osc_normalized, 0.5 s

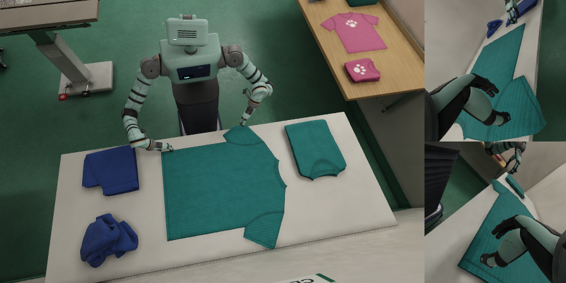R 505 -238 74, 0 0 -100, 15 99 0, 45, tips 12 11 104, 18 68 105, 4 68 105. L 425 243 125, 0 0 -100, -78 63 0, 44, tips 12 -11 104, 18 -68 105, 4 -68 105. Base. Camera 930 -35 1147, -37 6 -93, 18 98 0

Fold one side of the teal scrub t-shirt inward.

[0.007, -0.007, -0.073, 0.001, -0.008, 0.079, -0.12, 0.000, 0.000, 0.000, 0.000, 0.000, 0.000, 0.000, 0.000, 0.000, 0.016, 0.038, -0.152, -0.001, 0.002, -0.473, -0.11, 0.000, 0.000, 0.000, 0.000, 0.000, 0.000, 0.000, 0.000, 0.000, 0.000, 0.000, 0.000]
